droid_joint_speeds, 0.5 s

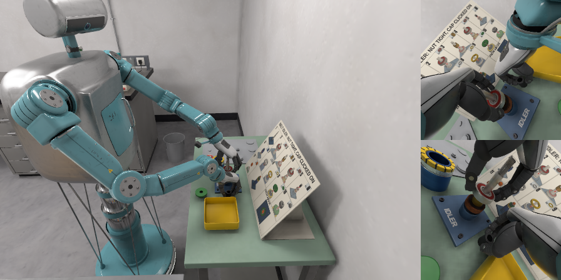R joints 38 13 -49 67 23 -49 18, 548 -84 848, 0 0 -100, 92 39 0, 21, tips 15 26 125, 22 63 126, 4 61 125. L joints 51 9 -65 71 26 -58 36, 547 -1 916, 0 0 -100, -92 39 0, 48, tips 15 -15 125, 21 -78 126, 4 -77 125. Torso joints 424. Base. Camera 482 -778 1552, -1 85 -53, 100 -1 -3

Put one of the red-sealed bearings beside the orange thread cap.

[0.00, 0.01, 0.00, 0.03, 0.00, -0.02, 0.01, 0.51, -0.001, -0.023, 0.001, 0.000, 0.028, -0.002, 0.000, 0.030, 0.000, 0.03, 0.02, -0.02, 0.04, 0.03, -0.03, 0.02, 0.72, 0.002, -0.026, -0.005, -0.002, 0.019, -0.005, 0.000, 0.007, -0.003, 0.000, 0.000, 0.000, 0.000]
